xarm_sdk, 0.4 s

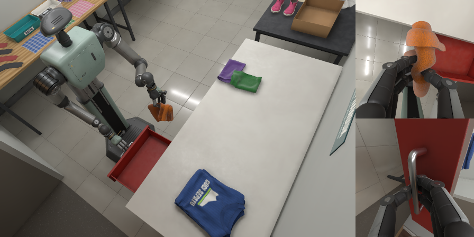R 354 -197 704, 83 -7 -55, 55 0 84, 0, tips 0 -5 143, 23 -3 144, 0 6 148, -23 0 145. L 504 139 993, 24 -5 -97, 13 -99 9, 11, tips 0 19 144, 23 -2 145, 0 -10 146, -23 -2 146. Base. Camera 1263 -469 2266, -39 38 -84, 83 55 -14
right.set_servo_cartesian([353.8, -197.4, 704.3, 123.3, 2.0, 86.7])
right.set_gripper_position(0)
right.move_thumb(0.0, -5.4, 143.3)
right.move_index(23.0, -2.8, 144.4)
right.move_middle(0.0, 6.2, 147.6)
right.move_ring(-23.0, 0.0, 145.3)
left.set_servo_cartesian([504.4, 139.4, 993.3, 174.8, -13.3, 8.7])
left.set_gripper_position(73)
left.move_thumb(0.0, 18.9, 143.7)
left.move_index(23.0, -1.9, 145.5)
left.move_middle(0.0, -9.7, 145.9)
left.move_ring(-23.0, -2.2, 145.9)
base.move(0.0, 0.0, 0.0)

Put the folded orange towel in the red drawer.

right.set_servo_cartesian([338.3, -199.2, 704.7, 123.4, 2.1, 86.5])
right.move_thumb(0.0, 13.1, 132.1)
right.move_index(23.0, -8.1, 141.1)
right.move_middle(0.0, -9.4, 140.3)
right.move_ring(-23.0, -10.0, 140.0)
left.set_servo_cartesian([504.0, 139.1, 993.8, 174.8, -13.4, 8.6])
left.set_gripper_position(0)
left.move_thumb(0.0, -2.2, 134.4)
left.move_index(23.0, 8.9, 140.3)
left.move_middle(0.0, 0.8, 141.6)
left.move_ring(-23.0, 9.0, 140.1)
base.move(0.1, 0.0, 0.0)
